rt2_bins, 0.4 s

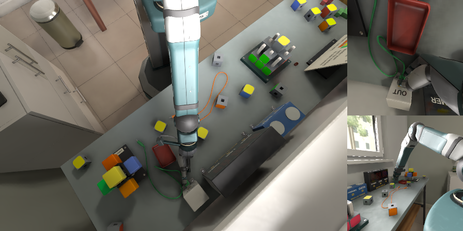R 770 -196 35, 94 -32 -14, -10 15 -98, 0, tips 17 35 124, 16 57 125, 7 44 68. Camera 686 -197 639, -25 7 -97, 34 94 -2

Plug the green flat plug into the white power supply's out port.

0 131 129 128 128 129 129 255 128 128 128 128 128 128 128 128 128
